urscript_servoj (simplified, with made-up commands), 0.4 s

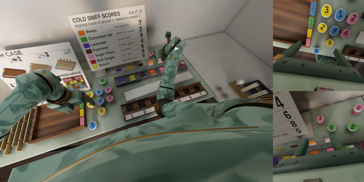R joints 30 -13 25 106 143 103 120, 569 -310 128, 64 0 -77, 1 -100 0, 69. L joints 47 47 -52 133 117 -139 124, 341 201 142, 0 0 -100, 0 -100 0, 110. Torso joints 337. Base. Camera 127 -19 573, 44 -14 -89, -30 -95 0
right: servoj([0.5225, -0.2310, 0.4331, 1.8586, 2.5023, 1.8055, 2.0960])
right: rq_move(95)
left: servoj([0.8165, 0.8202, -0.9156, 2.3228, 2.0377, -2.4229, 2.1588])
left: rq_move(0)
set_torso([0.337])
set_base([0.000, 0.000, 0.0000])

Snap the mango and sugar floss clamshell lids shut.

right: servoj([0.5052, -0.2240, 0.4262, 1.8120, 2.5529, 1.7246, 2.1424])
left: servoj([0.8153, 0.8198, -0.9155, 2.3225, 2.0366, -2.4227, 2.1583])
set_base([0.000, 0.000, 0.0001])
